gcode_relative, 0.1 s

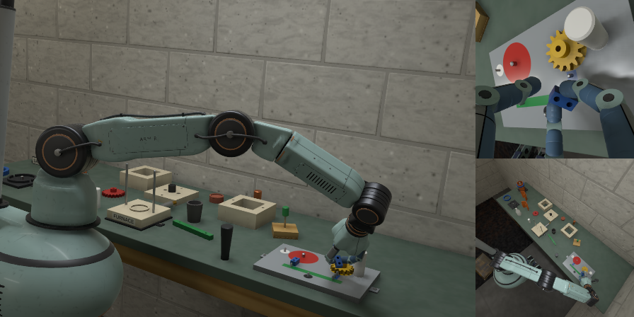R 396 -528 80, 48 39 -78, -61 -50 -62, 22, tips 0 -26 147, 13 7 147, -14 8 147. Base. Camera -798 -892 606, 84 49 -23, 51 -86 7

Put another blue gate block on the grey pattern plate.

G91 G1 X-4.8 Y-0.4 Z-1.9 A0.0 B0.0 C-3.8 S7.3
